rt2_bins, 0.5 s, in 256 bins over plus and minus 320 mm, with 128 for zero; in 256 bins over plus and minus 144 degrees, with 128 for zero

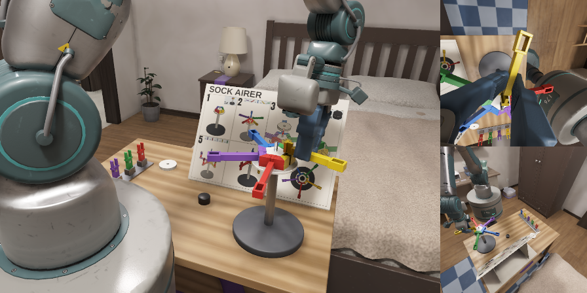R 431 -163 242, -24 -1 -97, -97 -2 24, 11. Camera -121 -410 543, 69 58 -44, 65 -76 1

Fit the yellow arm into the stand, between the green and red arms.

0 128 128 126 128 128 128 255
